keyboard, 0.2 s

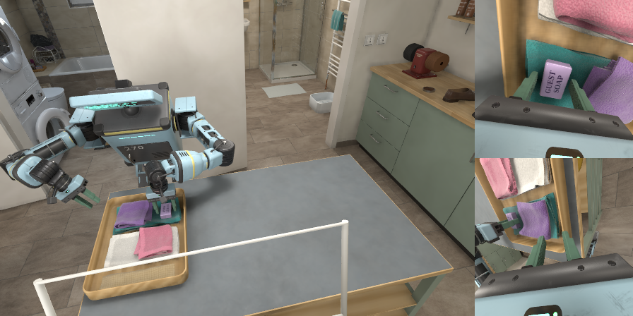R -617 784 779, 53 85 5, -83 53 -17, 33. L -343 868 811, 0 100 0, -99 0 -17, 62. Base. Camera 910, -3 60 80, 100 4 0

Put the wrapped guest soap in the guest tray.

L> r17 z8
